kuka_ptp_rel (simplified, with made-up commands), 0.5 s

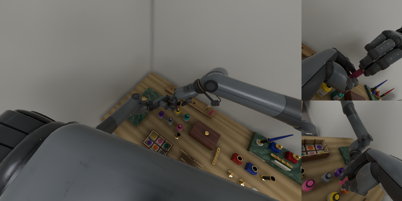R joints 59 55 -73 117 95 -52 -43, 435 -20 192, 2 -2 -100, -28 96 -2, 18, tips 17 29 123, 25 64 124, 6 64 125, -13 40 67. L joints -7 17 -19 96 110 -45 -10, 440 -12 144, -18 -98 -1, -98 18 -1, 8, tips 17 -34 123, 25 -59 124, 6 -59 124, -14 -43 56. Torso joints 792. Base. Head 20 60. Camera 113 22 730, 47 17 -87, 34 -94 0

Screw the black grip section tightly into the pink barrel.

R: PTP_REL {A1 4.01, A2 -10.42, A3 1.69, A4 -13.37, A5 11.88, A6 -21.56, A7 -32.65}
R: GRIP(18.8)
L: PTP_REL {A1 -0.06, A2 0.00, A3 -0.12, A4 0.15, A5 -0.12, A6 0.15, A7 0.04}
L: GRIP(0.0)
